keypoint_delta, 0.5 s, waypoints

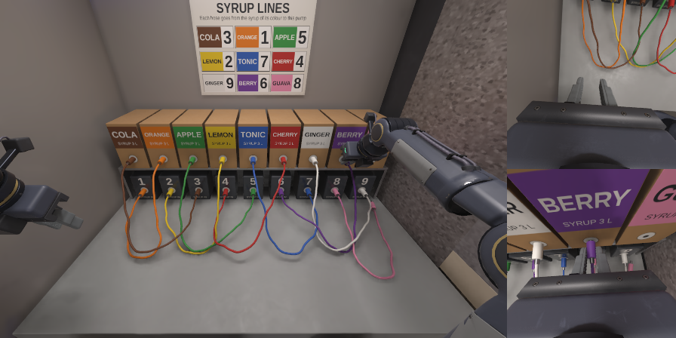R 323 317 581, 0 72 70, 100 0 0, 17. L -386 297 281, 0 90 43, 100 0 0, 30. Base. Head 0 31. Camera 515, 0 51 86, 100 0 0

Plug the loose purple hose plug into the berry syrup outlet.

R500501517516497501483498501 L500500500 B500500500 E500501
